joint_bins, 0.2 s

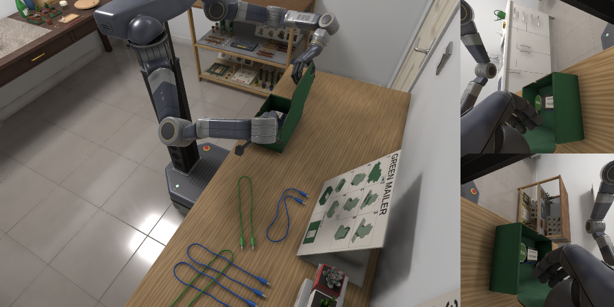R joints 38 67 -51 59 100 -106 -131, 548 -192 143, 37 44 -82, -76 65 1, 42, tips 15 18 124, 21 75 125, 4 75 125, -12 76 122, -27 77 110. L joints 41 72 -68 65 114 -93 -127, 541 146 144, 37 -44 -82, 76 65 -1, 41, tips 15 -19 124, 21 -75 125, 4 -75 125, -12 -76 122, -27 -78 109. Torso joints 634. Base. Camera 756 -826 848, -34 54 -77, 88 48 -5

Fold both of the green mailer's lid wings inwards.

118 130 129 123 127 132 129 111 128 128 128 128 128 128 128 128 128 128 128 128 128 128 128 114 131 131 115 126 129 126 110 128 128 128 128 128 128 128 128 128 128 128 128 128 128 128 128 128 128 128
